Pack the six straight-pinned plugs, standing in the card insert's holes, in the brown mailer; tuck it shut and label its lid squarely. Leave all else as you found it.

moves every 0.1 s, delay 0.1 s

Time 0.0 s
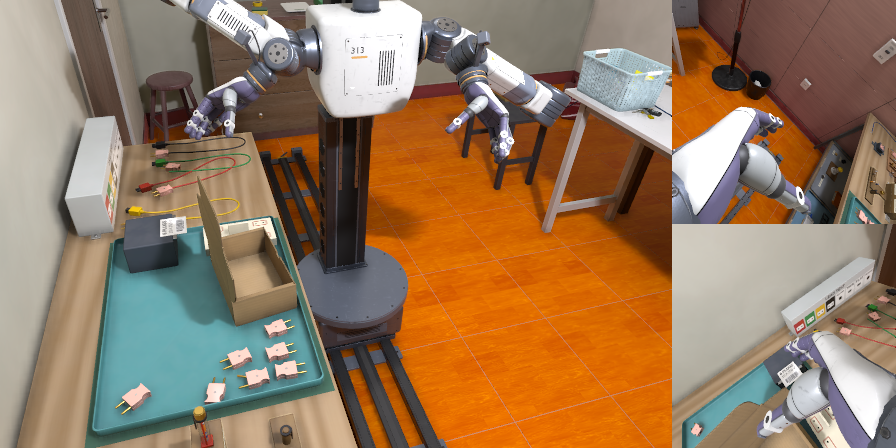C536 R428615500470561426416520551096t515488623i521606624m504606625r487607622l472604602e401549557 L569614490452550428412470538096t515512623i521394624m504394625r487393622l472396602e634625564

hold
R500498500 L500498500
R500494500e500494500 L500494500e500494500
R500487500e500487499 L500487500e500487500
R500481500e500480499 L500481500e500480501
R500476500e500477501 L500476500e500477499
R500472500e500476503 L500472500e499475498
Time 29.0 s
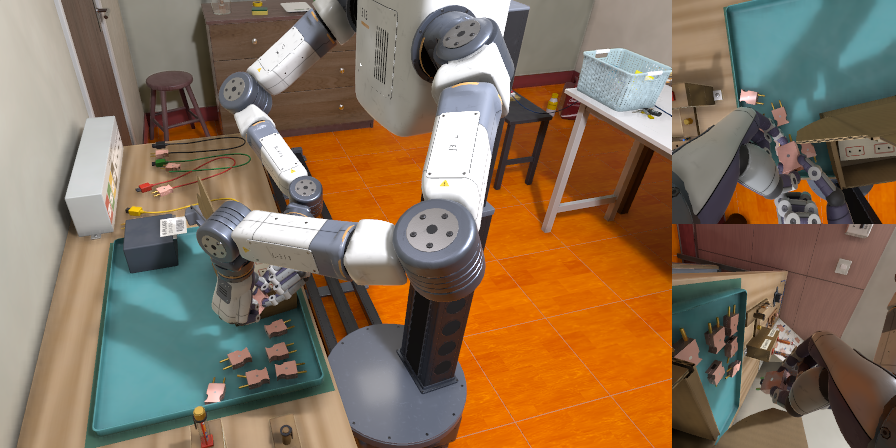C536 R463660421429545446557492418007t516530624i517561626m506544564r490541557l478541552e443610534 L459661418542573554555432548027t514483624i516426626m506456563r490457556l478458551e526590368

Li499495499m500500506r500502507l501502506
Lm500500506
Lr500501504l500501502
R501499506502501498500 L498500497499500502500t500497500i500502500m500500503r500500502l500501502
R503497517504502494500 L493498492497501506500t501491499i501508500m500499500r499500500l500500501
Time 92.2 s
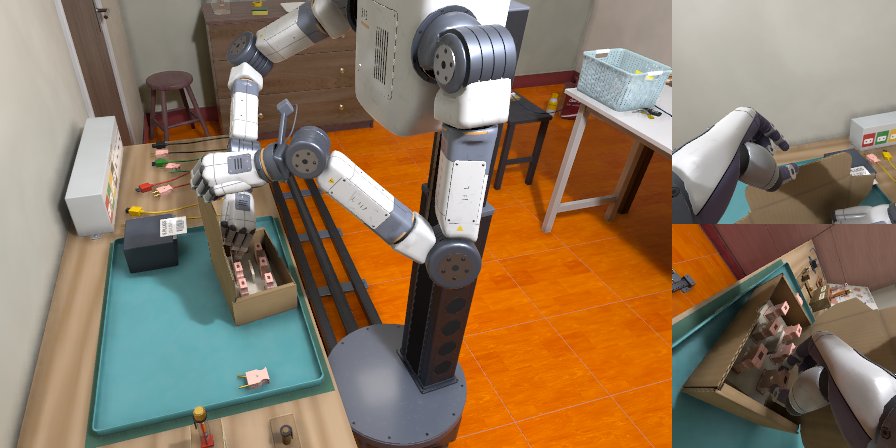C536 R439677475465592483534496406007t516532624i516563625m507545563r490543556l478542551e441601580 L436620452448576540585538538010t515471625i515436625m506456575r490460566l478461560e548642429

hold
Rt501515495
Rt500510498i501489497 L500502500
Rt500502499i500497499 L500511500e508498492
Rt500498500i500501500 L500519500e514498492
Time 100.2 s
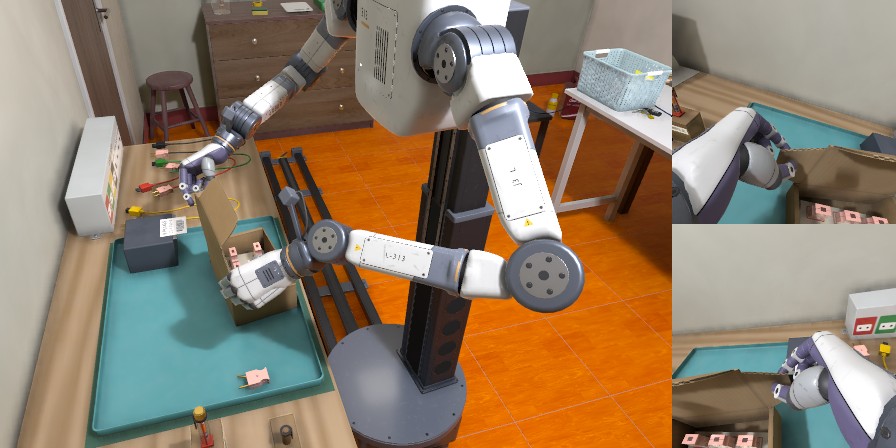C536 R418652490506567426400500492000t515537625i516559625m506543574r490540566l479539560e475616602 L449652423448566553571500570002t515466624i516442626m506457574r490460566l479461559e566610380

Rt500505500i500495500 Lt500497500i500505500
R501501500499501500500t500501500i501495500 L501500501500498500500t500496500i501505500
R506501501497506500500t501505498i501496498l500500499 L505501503501493502500t500496500
R511501503495511500500t501512496i502490496m500500497r500500497l500500498 L510501507503489503500t500496500i500501499
R516501503494516500500t502518493i503484493l501500497 L513501510504485505500t500496499i500507498
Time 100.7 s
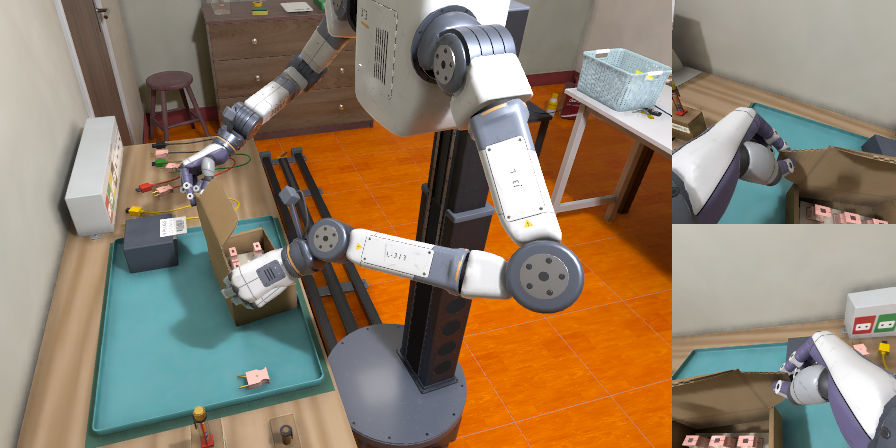C536 R419652490502565424400500497000t515540625i516555626m506543574r490540566l479539560e482620602 L449652423444565551567500574000t515462624i517446626m506457574r490460566l479461559e570614384

R517500502493518501500t502518493i503483493m500500497r500500497e553530483 L513501512504483506500t501490496i502514495m500500497r500500497l500499498
R518500500492519501500i503482492m500500497r500500497l501501497 L511501514504481506500t503484493i504519492l501500497
R518501497492519501500t503514495i502481492m500500497r500500497 L510501516504480506500m500500497r500500497e519531560
R518501494492519502500t504512495m500500497r500500497l500500498 L508501517504480507500t504484494i504519492m500500497r500500497l501499498e515528565
R519500491493519503500t505510496m500500497r500500497l500500498 L506501519503481508500t504486495m500500497r500500497l500500498e511525569
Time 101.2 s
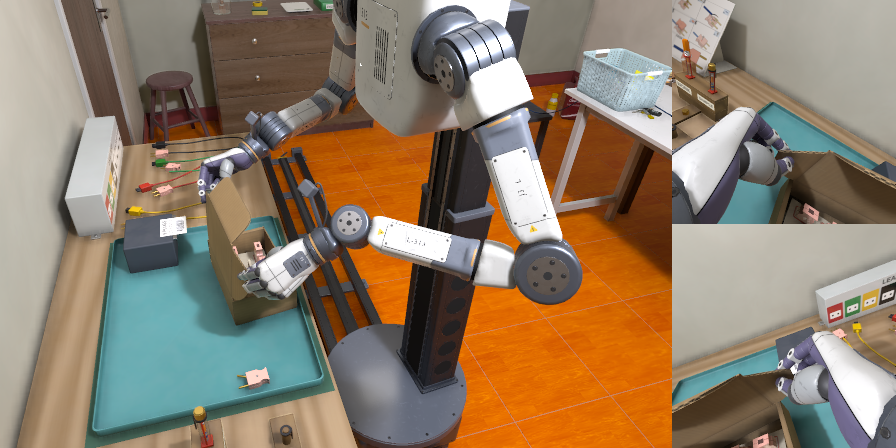C536 R426652491477556420404500528000t513547622i523556626m506543569r490540561l479540555e510633589 L455652428425556534541500591000t513459623i516448626m506457571r490460563l479461556e581629410

R519500488493519503500 L503501521503481508500m500500497l500500498e506522573
R517502487493519503500t506509497i496480491m500500497r500501497l500501498e558508447 L501501522502481508500i504520492m500500497r500500497l500500498e499517568
R515503487494518503500e545502454 L499502521501482507500e493512553
R514503487495516503500t507509497m500500497l500501498e532499462 L499502519501484505500t502484494m500500497r500499497l500499498e489509535
R513503488497512502500t509510496i500480491m500501498r499501499e521499473 L499502518501489503500e489506522
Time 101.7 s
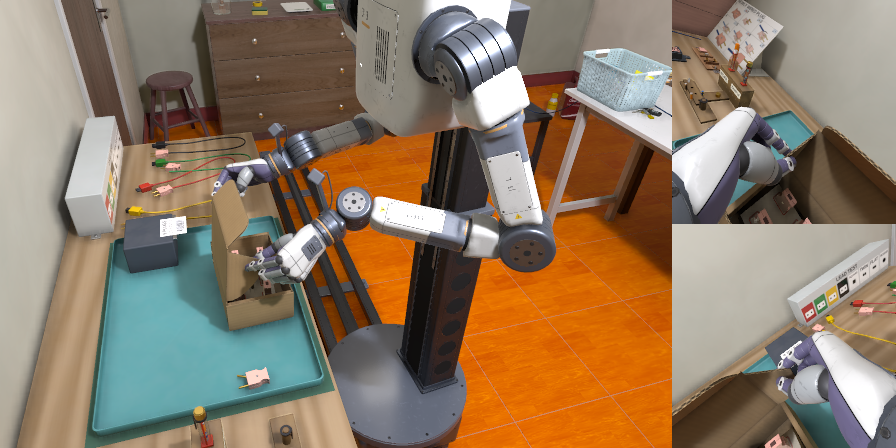C536 R432652488452546426416500554000t512546623i520556626m506544565r490541558l479540553e533637570 L456652435412546511512500599000t517461624i516447626m506457567r490460559l479461553e582636435

R512503490498508501500e511499485 L501503517501494502500e493504513
R513506494e502499500 L504506515500498501500t499484494m500499498r499499499l500499499e499501507
R514509498t508515494i502481492m500501499r500501499l500501499e495499513 L508509513e505498503
R515513502e491499521 L511512512
R515516503e489499522 L512515511t499484494m500499499r500499499l500499499
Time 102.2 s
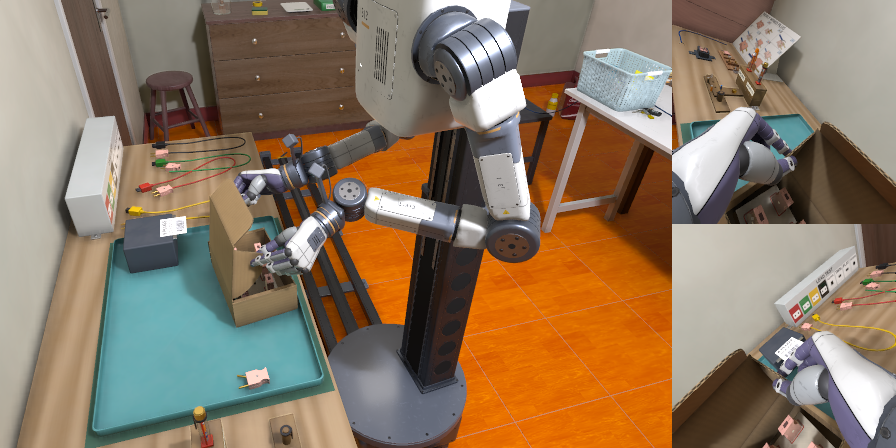C536 R438654485441543432424500565000t516542624i517556626m506545563r490542557l478541551e538637565 L458655440410544499500501600000t517462624i516447626m506456564r490458557l478459552e580637442

R514519504e487499522 L511517510
R512520504t503516494i503482493r500501500e487498519 L511519508
R509520505e492498514 L509520506
R506519504 L507519505
R504517504 L505516503501501499500
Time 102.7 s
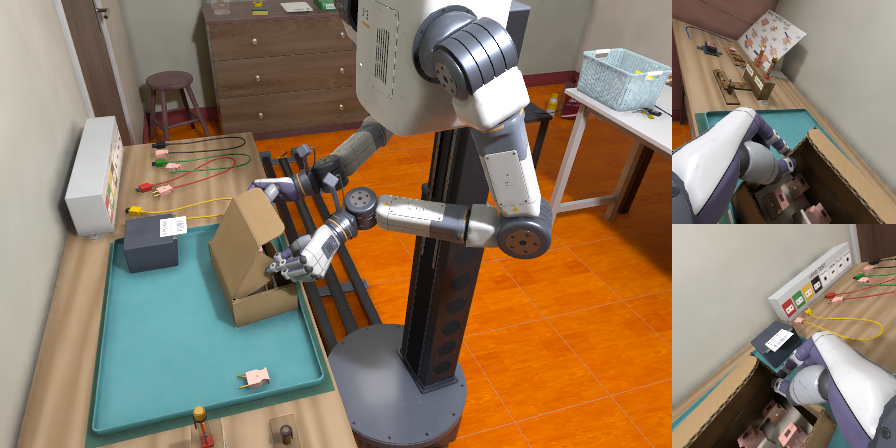C536 R444662488441543431424500565000t518542624i516555626m506545562r490543556l478542551e533636574 L465662443410543499500501600000t515462624i516447626m506455563r490458556l478458551e585635442

R502512503 L503512502
R500508502 L501508501
Rt501518493
hold
L498502502
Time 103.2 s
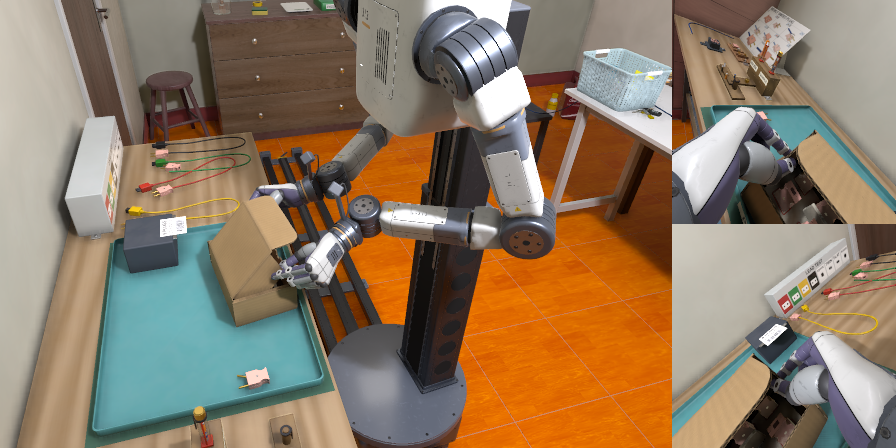C536 R446666489441543431424500565000t519540625i516554625m506545562r490543556l478542551e534635576 L467666443410543500500500600000t515463624i516448626m506455563r490458556l478458551e586634442

L499500500500500500500
Rt500518493
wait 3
Rt499518493i503483493 L499500500500500500500
hold
hold
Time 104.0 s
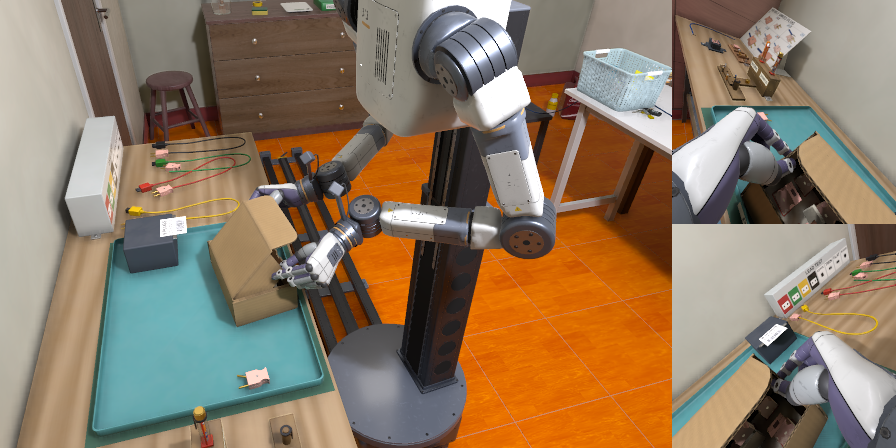C536 R445666489441543431424500565000t518540625i516554625m506545562r490543556l478542551e534635576 L467666443409542499499501600000t515463624i517449626m506455563r490458556l478458551e586634442

Lt502482493i503517493
Rt498516494i503485494 L499501501t502489496i502511496
Rt498514495i503486495 L498502502501502499500t500498499i500502499
Rt497513495i502487495 L498502503501502498500t500502500i499498500
Ri501487495 L498502502t499504500i499497500
Rt497512496i501488495 Lt500507500i499490500m500500502r500501501l500501501
